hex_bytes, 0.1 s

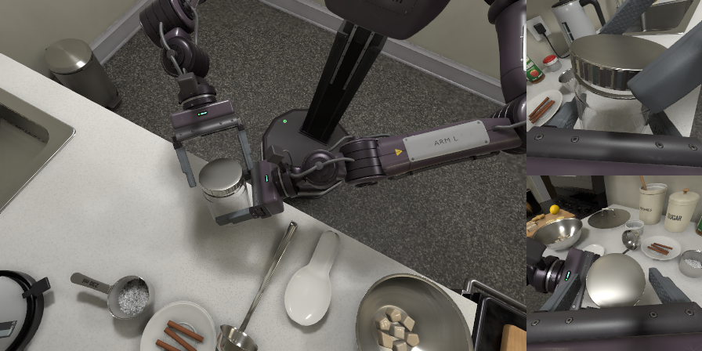R -46 465 195, 32 42 -85, -94 4 -33, 99. L -45 544 163, -90 38 -20, -6 35 94, 85. Camera 652, 7 92 38, 100 -7 0

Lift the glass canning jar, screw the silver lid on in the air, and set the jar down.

7FF80880E8916AB71E1A280080080080080080051E
